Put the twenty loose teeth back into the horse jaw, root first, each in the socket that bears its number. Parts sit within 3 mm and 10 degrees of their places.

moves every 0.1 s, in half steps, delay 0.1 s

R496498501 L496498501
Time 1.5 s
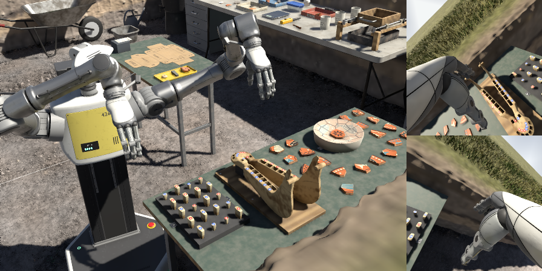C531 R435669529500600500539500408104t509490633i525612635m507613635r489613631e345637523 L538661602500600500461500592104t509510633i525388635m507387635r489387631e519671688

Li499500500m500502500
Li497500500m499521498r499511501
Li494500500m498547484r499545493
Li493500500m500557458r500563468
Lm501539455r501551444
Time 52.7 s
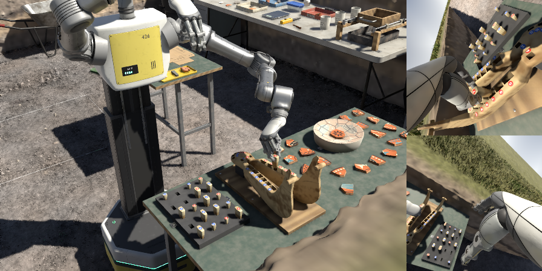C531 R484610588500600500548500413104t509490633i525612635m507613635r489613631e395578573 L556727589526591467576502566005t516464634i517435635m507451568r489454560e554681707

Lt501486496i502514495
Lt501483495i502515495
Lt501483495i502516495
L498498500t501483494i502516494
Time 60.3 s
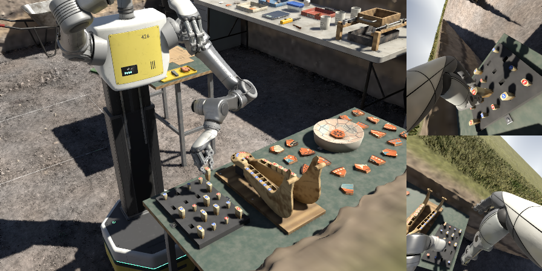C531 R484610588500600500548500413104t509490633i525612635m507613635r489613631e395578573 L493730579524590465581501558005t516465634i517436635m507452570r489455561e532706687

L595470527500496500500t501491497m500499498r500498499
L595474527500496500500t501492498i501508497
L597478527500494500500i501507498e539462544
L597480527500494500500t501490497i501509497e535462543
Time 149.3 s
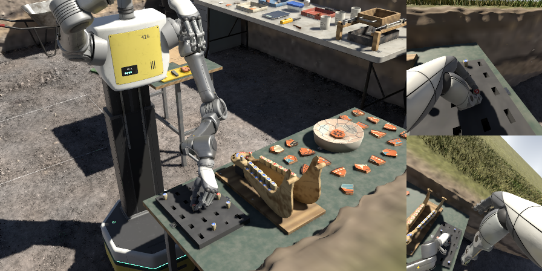C531 R484610588500600500548500412104t509490633i525612635m507613635r489613631e395578573 L479755555452582468444500583002t516464634i517439635m507453580r489456571e499723681

L498488500t501484495m500500497r500500497
L498468500t501484495i503515494m500500497r500500497
L501442506498504499500t501484495m500500497r500500497
L505420511494512499500t501484495m500500497r500499497
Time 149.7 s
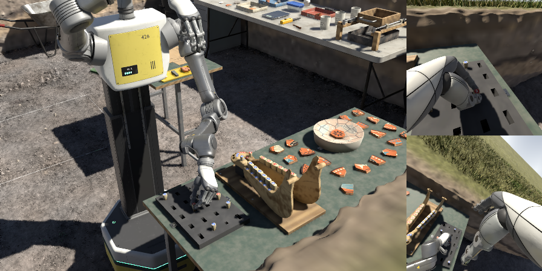C531 R484610588500600500548500412104t509490633i525612635m507613635r489613631e395578573 L479753555452582468444500583001t516463634i517439635m507453575r489456566e499723680

L518418527490520500500t501485495m500500497r500499497e572474516
L541436552488526501500t501485495m500500497r500499497e597466545
L558458573485532499500t501485495m500500497
L564474582484534500500t501485495m500500497r500499498
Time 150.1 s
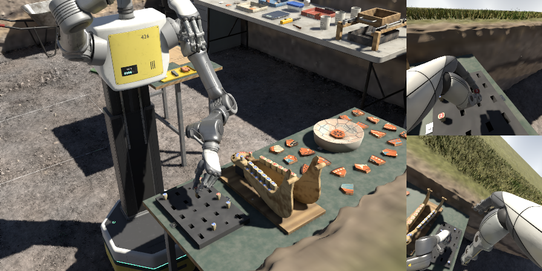C531 R483610588500600500548500413104t509490633i525612635m507613635r489613631e395578573 L483737561449580469455506589001t516463634i518439635m507453571r489455562e513718685

L564482580484534502500t501485495m500499498
L561486576484536502500t501485495m500499498r500498499
L558490573484536502500t501485495
L555490571484536502500t501485495
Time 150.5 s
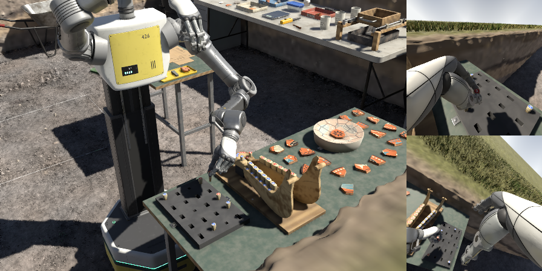C531 R484610588500600500548500413104t509490633i525612635m507613635r489613631e395578573 L496733578442577473478518596001t516463634i518439635m507452568r489454560e536705703

L557490567486532501500t502485495e596366525
L555492559488526501500t502485495e559406523
L548490557490526500500t502484495e520464526
L546488559487530499500t502484495
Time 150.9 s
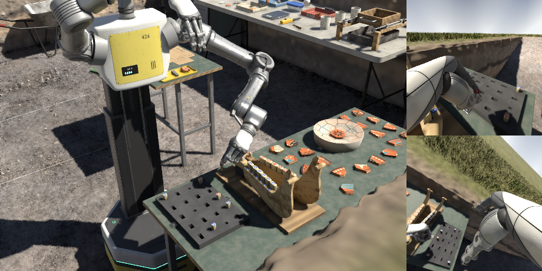C531 R484610588500600500548500412104t509490633i525612635m507613635r489613631e395578573 L508732592436574479500528596001t516463634i518439635m507452567r489453560e554682711

L551488568484534500500t502485495
L556490575484536502500t502485495
L561490578484536502500t502485495
L566490579484534502500t502485495
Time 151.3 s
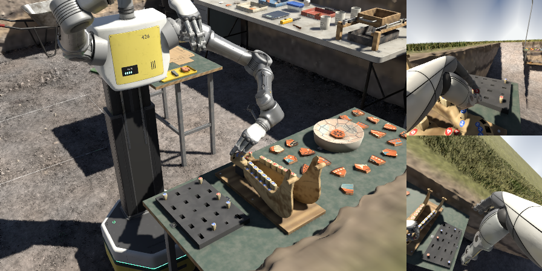C531 R484610588500600500548500412104t509490633i525612635m507613635r489613631e395578573 L519730607433573486522538590001t516463634i518439635m507452567r489453560e552684720

L566494581486534501500t502484495e501494504
L559500577488530501500t502484495e505492495
L552510566490526500500t502485495
L529522538494516499500t502485495
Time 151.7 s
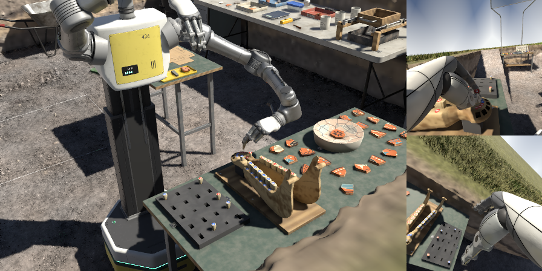C531 R484610588500600500548500413104t509490633i525612635m507613635r489613631e395578573 L532728623430571493541548577001t516463634i518439635m507452567r489453560e552684723

L506528507498508500500t502484495
L492522494t502484495
hold
hold
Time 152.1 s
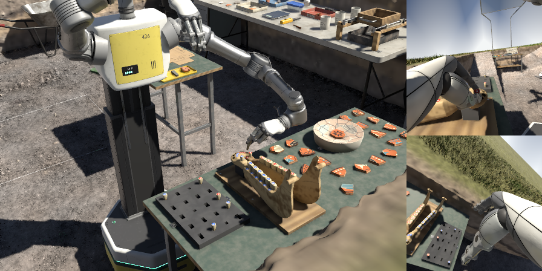C531 R484610588500600500548500412104t509490633i525612635m507613635r489613631e395578573 L536734627429571497547551572001t516463634i518439635m507452567r489453560e550686720

hold
hold
hold
hold
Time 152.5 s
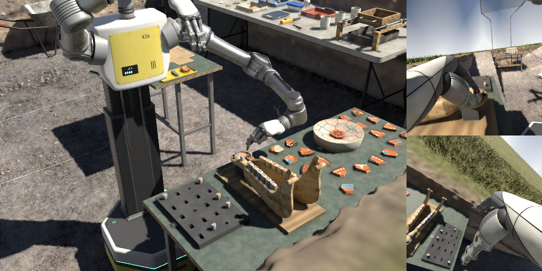C531 R484610588500600500548500412104t509490633i525612635m507613635r489613631e395578573 L536734627429571497547550573001t516463634i518439635m507452567r489453560e550686720

hold
hold
L495502497502498500500
L492510494504496499500
L490518490
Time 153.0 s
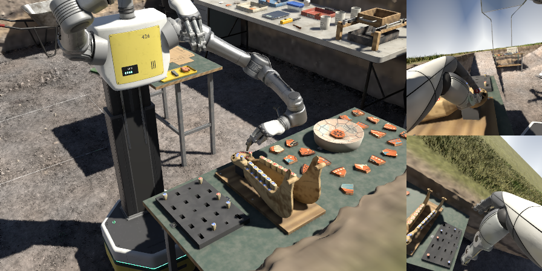C531 R484610588500600500548500412104t509490633i525612635m507613635r489613631e395578573 L536734627430571497546549573001t516463634i518439635m507452567r489453560e550686720

L489522488502498500500
L491520490
L494512493
L495504497
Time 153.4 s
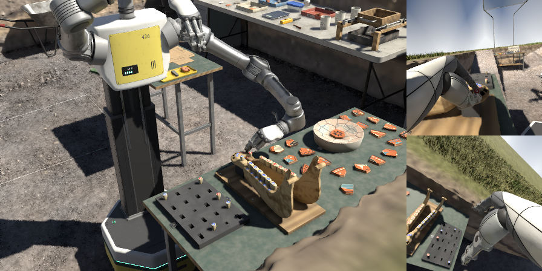C531 R484610588500600500548500412104t509490633i525612635m507613635r489613631e395578573 L534739624430571497546548575001t516463634i518439635m507452567r489453560e549689717

hold
L496498501
hold
Lt502488496i501511496
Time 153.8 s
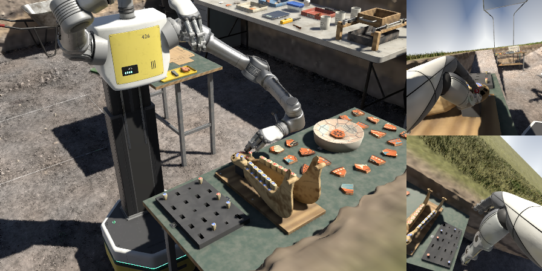C531 R484610588500600500548500413104t509490633i525612635m507613635r489613631e395578573 L534739624430571497546548575001t516463634i518439635m507452567r489453560e549689717

Lt500496499i500504499
Lt500501500i500499500
hold
Lt500501500
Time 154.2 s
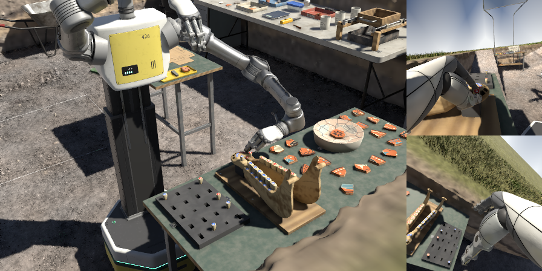C531 R484610588500600500548500412104t509490633i525612635m507613635r489613631e395578573 L534739624430571497546548575003t516464634i518437635m507452567r489453560e549689717

Li500499500
Lt500503500i500497500
Lt499506500i499492500m500501503r500502503
Lt499505500m500501505r500503507
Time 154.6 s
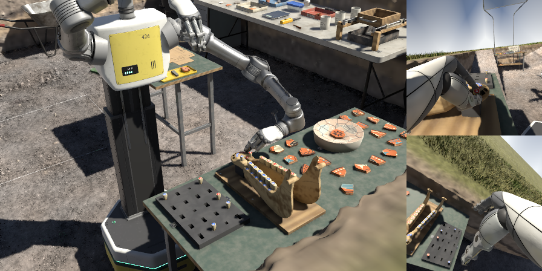C531 R484610588500600500548500412104t509490633i525612635m507613635r489613631e395578573 L534740624430571497546548575007t516466634i518435635m507452568r489453560e549689717

Lt500502500i499496500m500503506r500503507
L499494502i499499500m500500507r500501506
L504480509r500500504
L506462515501498498500m499499504r500500503
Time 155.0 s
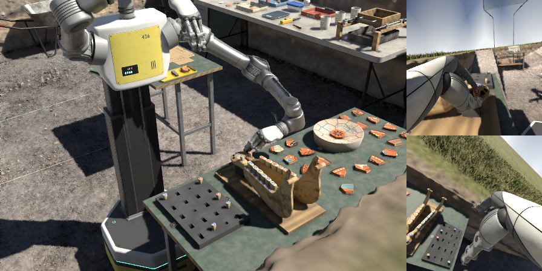C531 R484610588500600500548500412104t509490633i525612635m507613635r489613631e395578573 L534739624430571497546548575012t515470634i517429635m507454576r489456569e549689717

L496454499506486492500e518466533
L480454476509476488500m500500502e520458534
L466468459513470485500m500500502
L459486446513468485500
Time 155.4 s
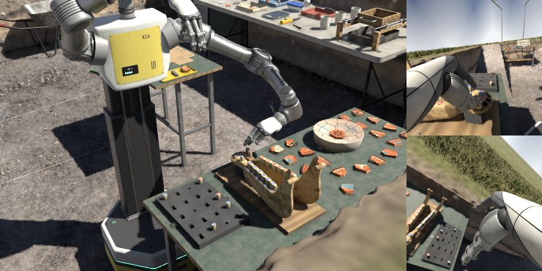C531 R484610588500600500548500412104t509490633i525612635m507613635r489613631e395578573 L533730622435576493539541582012t515470634i517429635m507453579r489456571e552682724

L458496442513468485500
L461498445512468483500
L461500447512466483500
L464500451510466483500
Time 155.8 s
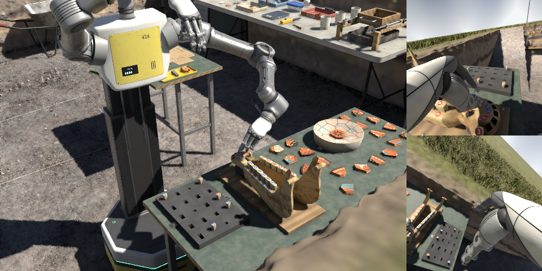C531 R484610588500600500548500412104t509490633i525612635m507613635r489613631e395578573 L525730610447584489523527593012t515470634i517429635m507453580r489456571e556676724

L462500451510468483500
L458502452510470483500e479556470
L460504450510468481500
L464508451510466481500
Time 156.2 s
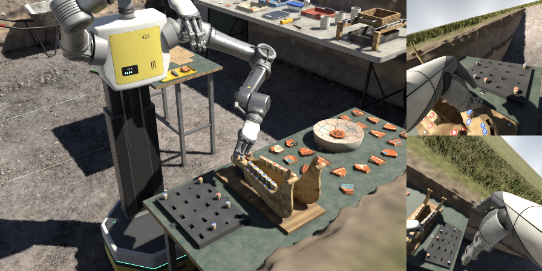C531 R484610588500600500548500412104t509490633i525612635m507613635r489613631e395578573 L518732599460591486504517599012t515470634i517429635m507453580r489456571e556676718

L464512451512466483500
L464514451512466483500
L464516449512468481500
L463518447512468481500
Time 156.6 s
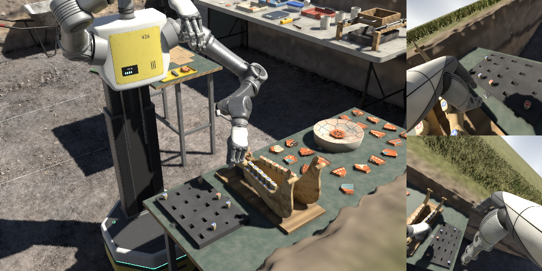C531 R484610588500600500548500412104t509490633i525612635m507613635r489613631e395578573 L512735589475596487481508598012t515470634i517429635m507453580r489456571e546695707

L463520447514468480500
L461522445514468482500
L460530443512468483500
L461540447512468481500
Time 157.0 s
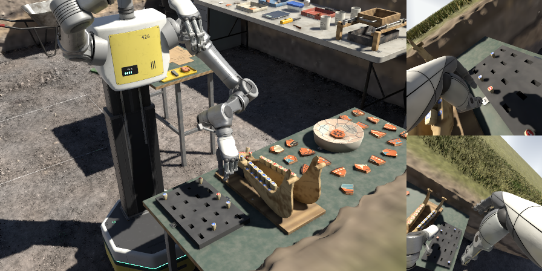C531 R484610588500600500548500412104t509490633i525612635m507613635r489613631e395578573 L505740578489599493460502592012t515470634i517429635m507453580r489456571e533705689

L470552460512472483500
L480560476509478488500e449514450
L490552490504488493500
L496538499
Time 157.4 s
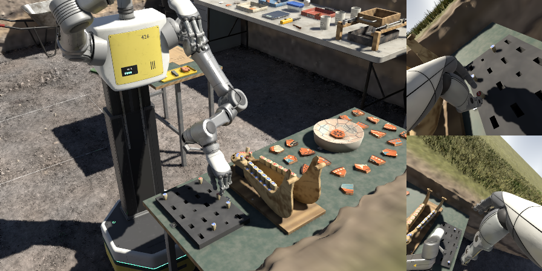C531 R483610588500600500548500412104t509490633i525612635m507613635r489613631e395578573 L500751570499600500444500583012t515470634i517429635m507453580r489456571e520710675

L498520500
hold
hold
hold
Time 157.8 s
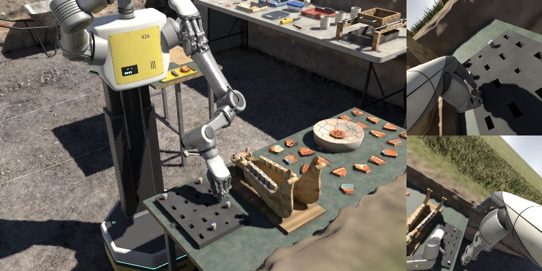C531 R484610588500600500548500412104t509490633i525612635m507613635r489613631e395578573 L500755570500600500444500583012t515470634i517429635m507453580r489456571e518712674

Lt501497500i500503500
Lt501496500i500504500
Li500505500
Lt500497500i500505500
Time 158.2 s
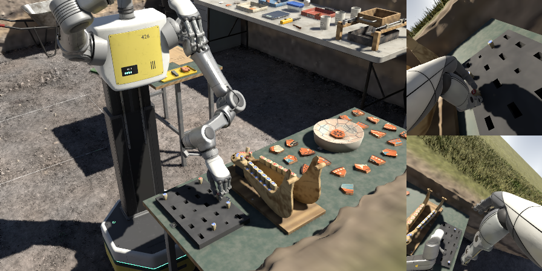C531 R484610588500600500548500412104t509490633i525612635m507613635r489613631e395578573 L500755570500600500444500583007t516466634i517432635m507453580r489456571e518712674

Lt500497500i500505500
Lt500497500
Lt500497500
Lt500498500i501504499
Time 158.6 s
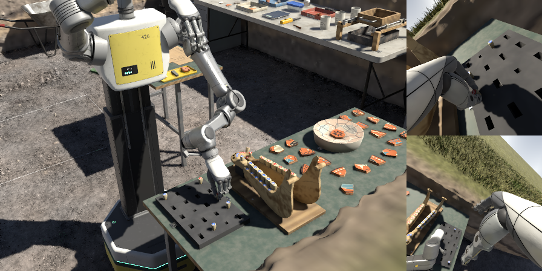C531 R484610588500600500548500412104t509490633i525612635m507613635r489613631e395578573 L500755570500600500444500583003t516464634i517437636m507453580r489456571e518712674

L499498502t501492498i502510497m500500498r500500498
Lt501486495i503516494m500500496r500500497
L499486502t501484494i502516494r500500497
L499466502t501484495i502516494m500500497r500500497
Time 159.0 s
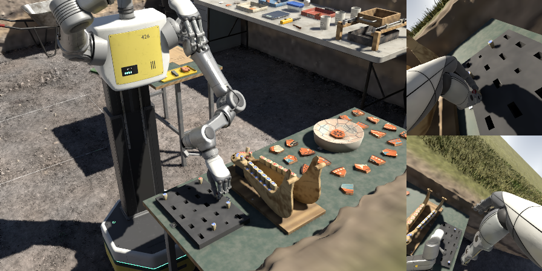C531 R484610588500600500548500412104t509490633i525612635m507613635r489613631e395578573 L500755570500600500444500583000t516462634i518439635m507453577r489456569e518712674

L499440506498504499500t502484495i503517494m500500497r500500497
L503418514493510497500t501484495m500500497r500500497e532480505
L512416534487518497500t502484495i503516494m500500497r500499497e549478536
L525432566483524496500t501486495i502514494m500500497r500499497e564482582
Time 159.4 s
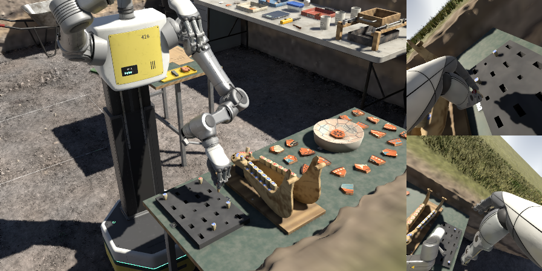C531 R484610588500600500548500413104t509490633i525612635m507613635r489613631e395578573 L501741572501600496448504585000t516463634i518439636m507453573r489456565e522709675

L538454592480528494500t501488496i501513495m500500497r500499497e569482620
L542472601478530495500t501489497i501511496m500500497e563476641
L542482601478530495500t501487496i502512496m500499497r500499498e556466653
L540484602476530495500t501486496e546454656
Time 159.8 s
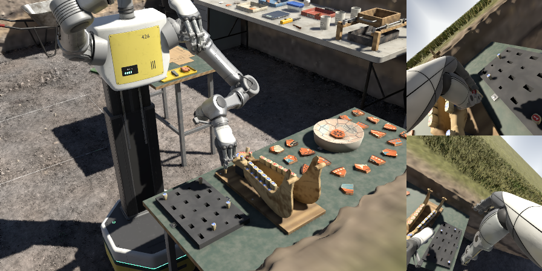C531 R484610588500600500548500413104t509490633i525612635m507613635r489613631e395578573 L509732590503598480467520592001t516463634i517439635m507453570r489455561e535705698

L539486600476530495500t501487496r500499499e536440658
L539488600478532495500t501488496e523430655
L542490603478532495500t501489497i502512496e510424650
L545492607478530495500t501490497i502511496e494424643
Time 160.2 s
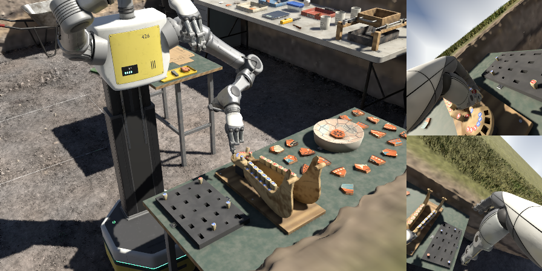C531 R484610588500600500548500413104t509490633i525612635m507613635r489613631e395578573 L518729611500593464489536593001t516462634i517439636m507452568r489454560e543693732

L542496601480526494500t501490497e479436624
L539506589483522496500t501490497
L528518559487516499500t501490497i501510497
L513530520494510499500t501489497
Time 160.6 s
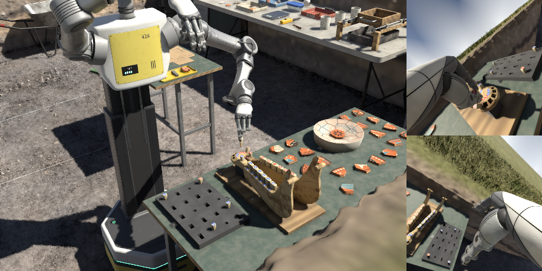C531 R484610589500600500548500412104t509490633i525612635m507613635r489613631e395578573 L527729630496587451507549587001t516463634i517439635m507452568r489454560e539680759

L501528496t501489497
Lt501490497
L498502500t501492498i502509497
Lt501493498
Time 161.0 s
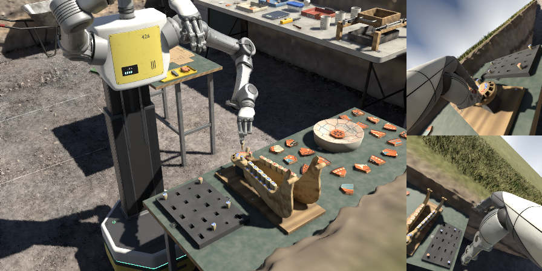C531 R484610588500600500548500412104t509490633i525612635m507613635r489613631e395578573 L528733630494586450510550586001t516462634i517438636m507452568r489454560e537682761

Lt501494498i501507497r500500501
Lt501494498m500500501
L498500500500498500500t501492498
L499504496503494503500t502488497i502511497
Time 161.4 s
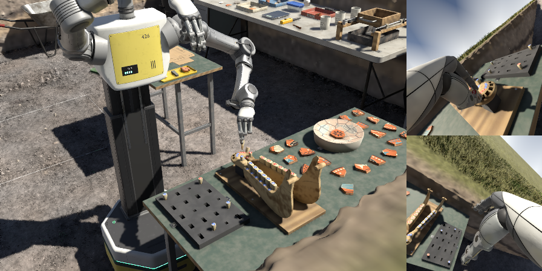C531 R484610588500600500548500413104t509490633i525612635m507613635r489613631e395578573 L528733630495586450509550586002t516463634i517438635m507452569r489454561e537682761

L498508492503490505500t502484495i503516495
L497516486503492503500t502484495i503517494m500500499
L496522484t502486495i502516494r500500499
L495518489t501488496i501513495
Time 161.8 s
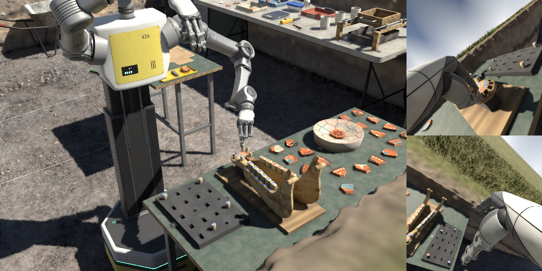C531 R484610588500600500548500412104t509490633i525612635m507613635r489613631e395578573 L528737628495587452503549587001t516462634i518439636m507452569r489454561e536685759

L496512493t501490497i501510496
L497506497t501491498i501509497
hold
Lt502490497i502510497
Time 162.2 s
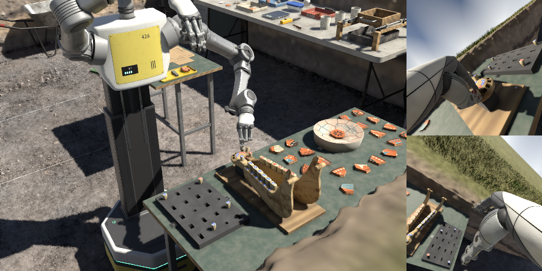C531 R484610588500600500548500412104t509490633i525612635m507613635r489613631e395578573 L528739627495587452503549587002t516463634i517439636m507452568r489454560e535688757

hold
Lt501493498i501507498
Lt500498499i500502499
Lt500501500i499500500
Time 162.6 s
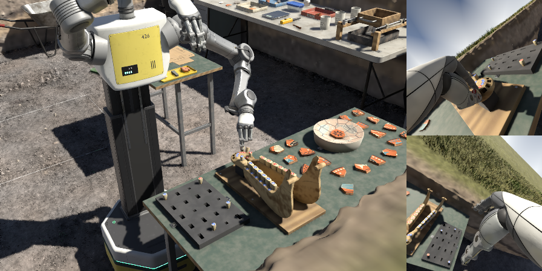C531 R484610588500600500548500412104t509490633i525612635m507613635r489613631e395578573 L528739627495587452503549587002t516463634i517438636m507452568r489454560e535688757

Li500499500
Lt500501500i500499500
Li500499500
Lt499503500i499497500
Lt499506500i499493500m500500502r500501503
